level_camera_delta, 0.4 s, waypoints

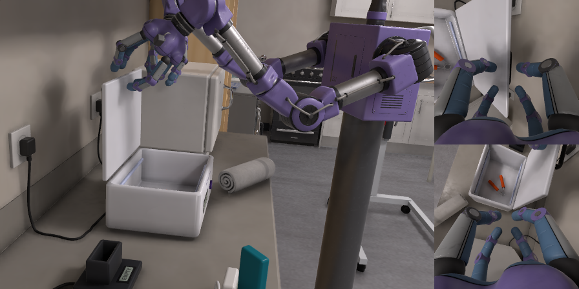R -156 201 1380, -4 84 -54, -86 24 45, 39, tips 0 -29 179, 29 0 178, 0 29 178, -29 0 178. L -222 166 1141, -71 70 6, -55 -50 -67, 65, tips 0 42 179, 43 0 179, 0 -42 179, -43 0 179. Camera 546, 2 29 96, 100 -8 0

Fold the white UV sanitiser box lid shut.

R500500500500500500501t500499499i500500500m500500500r500500500 L510531499500500506501i500500500m500500500r500500500
